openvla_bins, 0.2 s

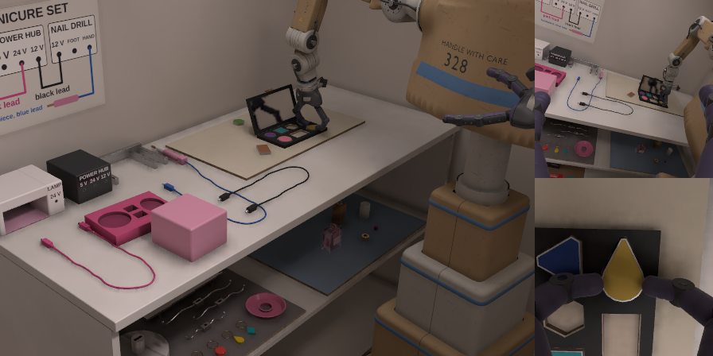R 139 -155 2175, 13 79 59, 73 33 -60, 29, tips 0 -24 130, 0 22 130. L 374 -150 1276, -70 -27 66, 65 -62 43, 126, tips 0 75 146, 0 -74 147. Base. Camera 845, 3 -89 -45

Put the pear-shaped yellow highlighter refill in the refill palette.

128 128 128 128 128 128 64 128 125 129 128 132 129 128 128 128 128 128 128 255 128 128 128 128 128 128 128 128 128
